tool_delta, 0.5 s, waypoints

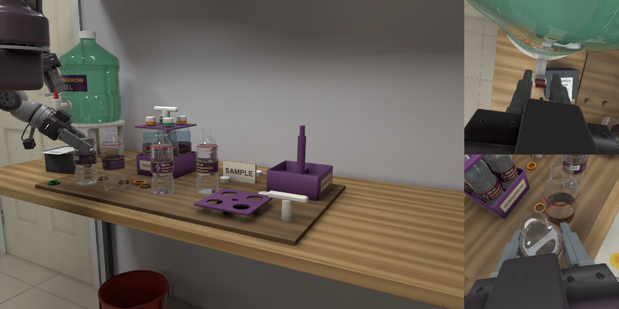R -403 183 1023, 80 58 16, 19 1 -98, 57. L -634 34 1359, 19 93 32, 87 -1 -48, 30. Base. Camera 315, 0 20 98, 100 0 0

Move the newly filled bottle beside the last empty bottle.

R488500508500500500523 L499500500 B500500500
